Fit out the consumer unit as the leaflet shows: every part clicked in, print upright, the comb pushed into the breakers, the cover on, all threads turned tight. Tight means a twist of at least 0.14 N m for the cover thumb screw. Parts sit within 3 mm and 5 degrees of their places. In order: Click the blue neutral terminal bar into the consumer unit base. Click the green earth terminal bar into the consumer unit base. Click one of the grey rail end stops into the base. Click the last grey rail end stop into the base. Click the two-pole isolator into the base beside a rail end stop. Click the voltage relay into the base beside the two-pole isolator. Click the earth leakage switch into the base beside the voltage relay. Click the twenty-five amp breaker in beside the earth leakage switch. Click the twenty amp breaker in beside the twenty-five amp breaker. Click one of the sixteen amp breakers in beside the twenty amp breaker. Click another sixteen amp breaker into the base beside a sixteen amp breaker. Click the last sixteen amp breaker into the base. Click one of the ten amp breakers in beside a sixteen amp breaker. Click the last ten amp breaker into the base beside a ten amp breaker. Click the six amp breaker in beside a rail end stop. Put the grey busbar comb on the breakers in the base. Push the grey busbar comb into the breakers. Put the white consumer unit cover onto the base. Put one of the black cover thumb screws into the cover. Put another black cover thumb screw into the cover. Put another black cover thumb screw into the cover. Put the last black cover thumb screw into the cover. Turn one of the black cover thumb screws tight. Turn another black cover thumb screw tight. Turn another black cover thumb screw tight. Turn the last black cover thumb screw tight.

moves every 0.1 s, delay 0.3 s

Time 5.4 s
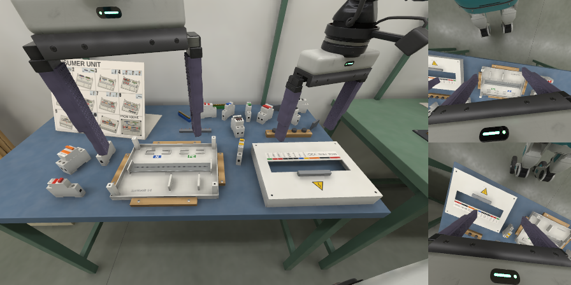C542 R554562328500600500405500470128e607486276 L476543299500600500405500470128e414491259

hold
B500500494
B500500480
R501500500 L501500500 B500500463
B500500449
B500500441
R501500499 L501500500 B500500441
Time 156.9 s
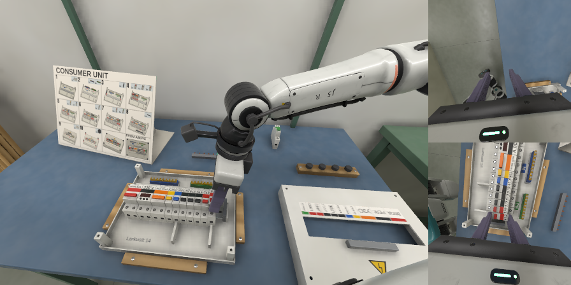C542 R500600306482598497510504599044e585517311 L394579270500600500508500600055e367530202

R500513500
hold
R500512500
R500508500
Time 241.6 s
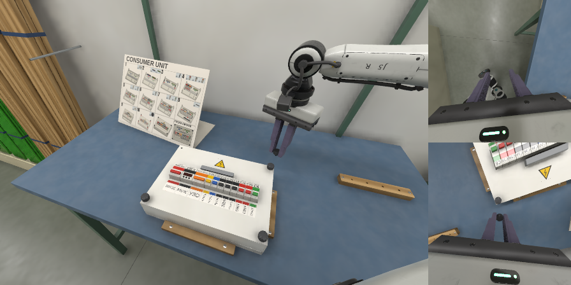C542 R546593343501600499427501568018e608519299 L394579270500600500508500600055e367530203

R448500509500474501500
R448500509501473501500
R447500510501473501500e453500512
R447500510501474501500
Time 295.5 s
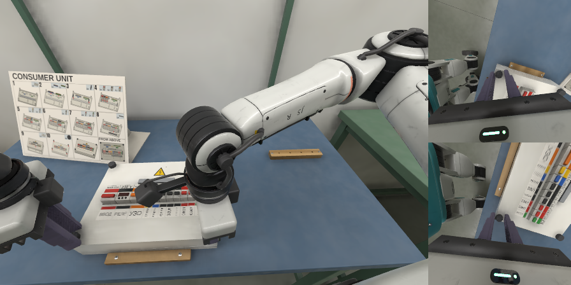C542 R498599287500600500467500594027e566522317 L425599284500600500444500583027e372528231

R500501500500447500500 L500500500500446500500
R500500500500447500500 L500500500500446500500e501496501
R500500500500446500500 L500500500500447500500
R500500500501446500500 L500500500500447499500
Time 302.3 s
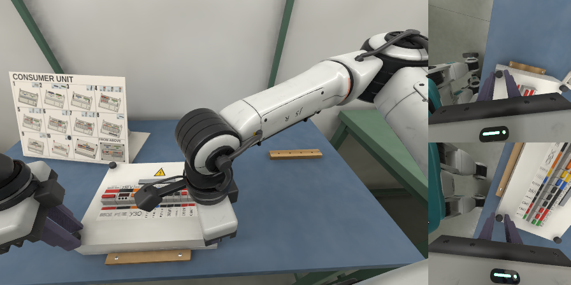C542 R498599286500600500462500592027e566522317 L425599284500600500450500587027e372529231

R500500500500446500500e501505501 L500500500500448500500
R500500500500445500500 L500500500500448500500
R500500500500445499500 L500500500500448500500
R500501500500446499500e499502500 L500500500500448499500e500497500
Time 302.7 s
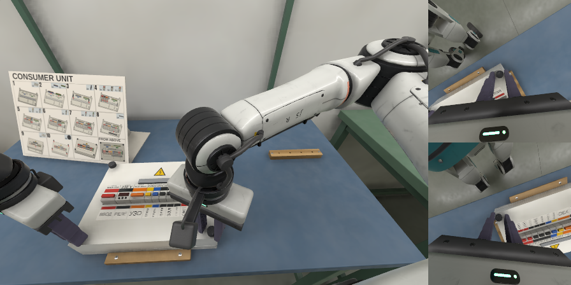C542 R498599287500600500406500533027e566524318 L425599284500600500403500524027e372527231

R499500500500446500500 L500500500500448499500
R500500500500446500500 L500500500500448500500
R500500500500448500500 L500500500500450500500
R500500501500458500500 L500500500500460500500
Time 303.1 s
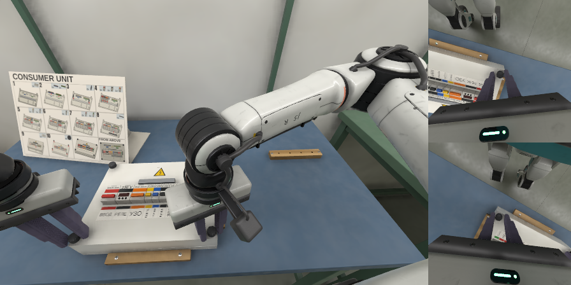C542 R498599286500600500408500461027e566526318 L425599284500600500411500455027e372527231

R500500500500471500473 L500500499500472500473e501495500
R500500500500483500500 L500500500500483500500
R500500500500492500500 L500500500500492500500
R500500500500499500500 L500501500500499500500
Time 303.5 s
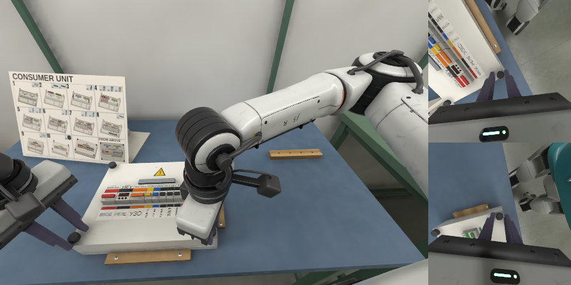C542 R498599286500600500464500407027e566529318 L425599284500600500467500406027e372527231

R500500500500504500500 L500500502500505500500
R500500500500514500500e499494499 L500500502501514500500
R500500500500525500500 L500500502501524500500
R500500499500539500500 L500500502500537499500
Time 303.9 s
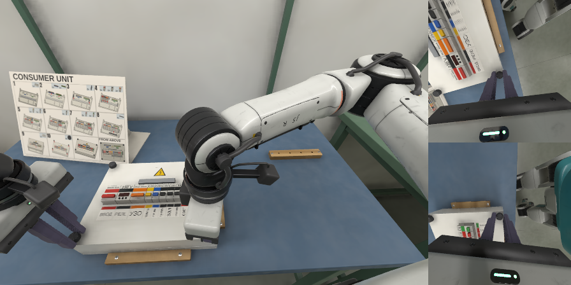C542 R498599287500600500485500401019e566529318 L425599284500600500489499401018e372525231

R500500499500550500500 L501500502500548499500
R500500499500555500500 L501500502501553500500e501501502
R500500498500556500500 L501500502501554500500
R499500498500556500500 L501500502501554500500
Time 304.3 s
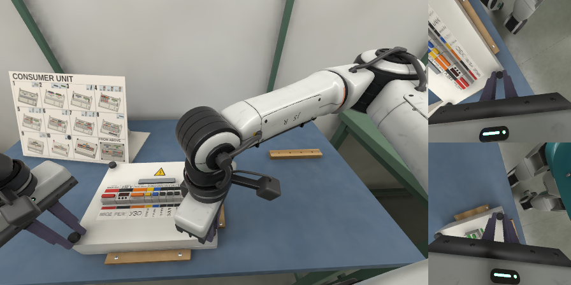C542 R498599287500600500449500414018e566527318 L425599283500600499454499411018e372526231

R499500498500555501500e500494499 L501500502500553499500
R498500498500555501500 L501500502500553499500e500499500
R498500498499556501500 L501500502501554499500
R497500498499556501500 L502500502501554499500
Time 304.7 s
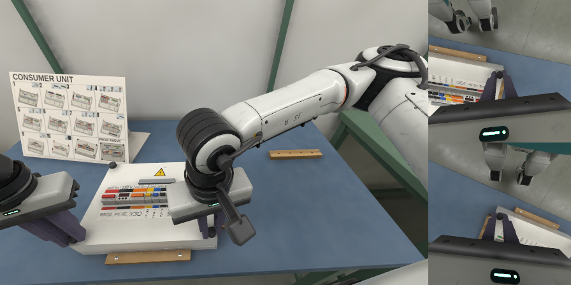C542 R499599287501600500402501482018e566526318 L425599283499600500404499472018e372528231

R497500498499556501500e500494499 L502500502501554499500
R496500499500556502500 L502500502501554499500
R496500499500556502500 L502500502500553499500e500501501
R495500500500556502500 L502500502500553499500
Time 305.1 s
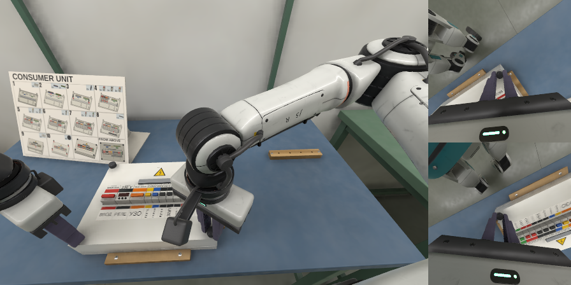C542 R499599287501600501415501553018e566523317 L424599283499600499409500541018e372528231

R495500500500556502500 L502500502500554499500
R495500501500556502500e499493498 L502500502500554499500e500500499
R496500501501554501500 L501500501500553499500
R496500502501547501500 L500500502500546499500
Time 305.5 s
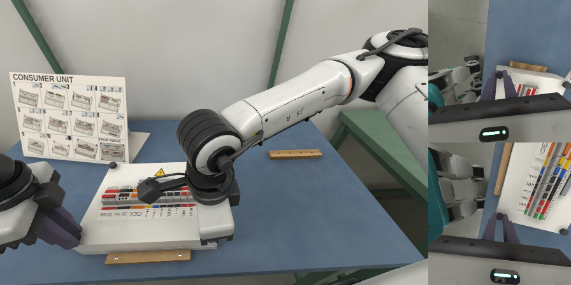C542 R499600286501600500496500600018e566521317 L424600284499600500476500597018e372529231

R496500502501538501500 L500500502500536499500
R497500502500523502500 L500500502501521499500
hold
L500500502501503500500
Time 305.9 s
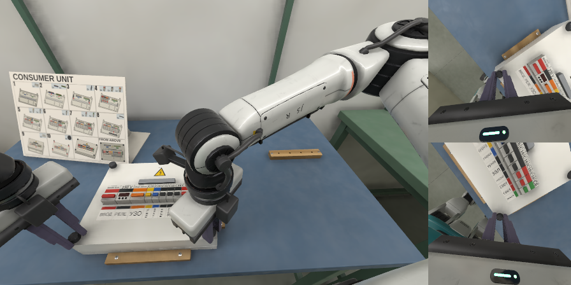C542 R499599286501600500567499574018e566518316 L425599283499600499549501587018e372530232

hold
R498500500500503500500 L501500502500504500500
R498500500500514500500 L501500502500515500500
R498500500500526501500 L500500502500528500500e501499502
